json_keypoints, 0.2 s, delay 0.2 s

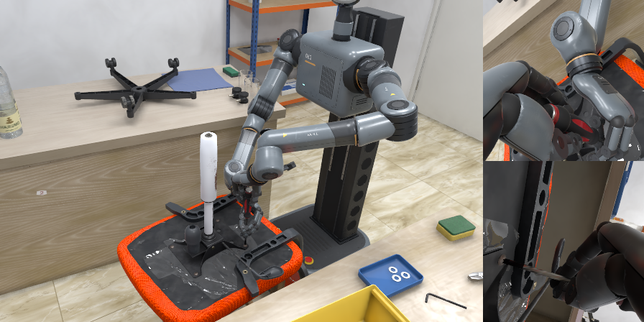R 566 221 694, 68 52 -51, -61 80 0, 0, tips 16 44 123, 24 52 125, 6 51 125, -12 46 120. L 558 217 826, 0 0 -100, -11 99 0, 19, tips 20 -28 123, 25 -67 125, 6 -61 123, -14 -43 56. Camera 1092 1025 1584, -45 -71 -54, -86 52 3
{"right": {"points": [483.6, 157.9, 754.6, 571.7, 212.6, 693.5, 559.5, 228.5, 693.5], "thumb": [15.8, 44.0, 123.0], "index": [23.9, 51.8, 125.4], "middle": [5.6, 50.6, 125.1], "ring": [-12.4, 45.6, 120.4]}, "left": {"points": [558.4, 217.0, 945.8, 555.9, 236.9, 825.9, 560.4, 197.7, 825.7], "thumb": [19.8, -28.0, 123.0], "index": [25.3, -66.6, 124.8], "middle": [5.6, -61.4, 123.3], "ring": [-13.6, -43.1, 56.3]}}

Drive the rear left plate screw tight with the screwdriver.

{"right": {"points": [484.3, 156.9, 754.3, 572.3, 211.8, 693.1, 560.1, 227.7, 693.2], "thumb": [18.7, 58.6, 117.3], "index": [22.9, 39.6, 120.7], "middle": [5.6, 45.5, 122.0], "ring": [-12.6, 45.9, 120.4]}, "left": {"points": [564.9, 221.2, 944.5, 569.7, 227.8, 824.1, 552.9, 210.3, 824.9], "thumb": [13.7, -57.1, 111.0], "index": [23.3, -45.9, 117.8], "middle": [5.6, -52.3, 119.0], "ring": [-13.5, -43.2, 56.4]}}
